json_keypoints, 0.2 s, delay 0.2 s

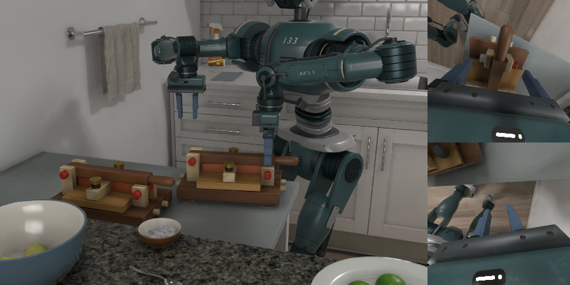R 397 -92 167, 0 1 -100, 74 -67 0, 35. L 334 227 120, 0 0 -100, 67 74 0, 110. Base. Camera 1114 1145 543, -52 -79 -31, -83 55 -1
{"right": {"points": [396.8, -93.1, 286.6, 376.3, -73.9, 166.7, 416.9, -111.0, 166.5]}, "left": {"points": [334.3, 226.7, 239.8, 377.8, 274.8, 119.8, 290.8, 178.6, 119.8]}, "base": [0.0, 0.0, 0.000]}

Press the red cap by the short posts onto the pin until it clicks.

{"right": {"points": [399.7, -100.3, 287.9, 379.2, -81.6, 168.0, 419.8, -118.7, 167.9]}, "left": {"points": [334.6, 226.5, 229.8, 378.5, 274.2, 109.8, 290.7, 178.7, 109.8]}, "base": [0.1, -0.1, 0.000]}
